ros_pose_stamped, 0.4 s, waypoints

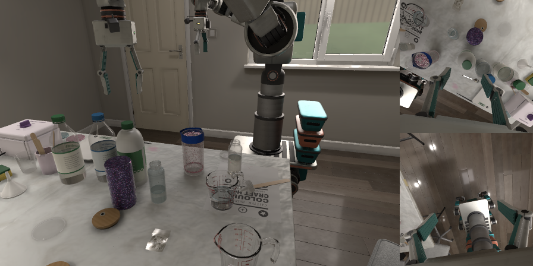R 418 26 361, 0 0 -100, 0 -100 0, 144. L 438 750 325, 1 1 -100, 93 36 1, 80. Camera 12 1348 473, 28 -88 -39, -95 -30 -2
right_pose: {position: {x: 0.4180, y: 0.0256, z: 0.3615}, orientation: {x: -1.000, y: 0.000, z: 0.001, w: 0.000}}
right_gripper: {position: 0.1439}
left_pose: {position: {x: 0.4384, y: 0.7501, z: 0.3248}, orientation: {x: -0.564, y: -0.826, z: -0.007, w: 0.001}}
left_gripper: {position: 0.0801}

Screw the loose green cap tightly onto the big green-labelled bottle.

finished: true
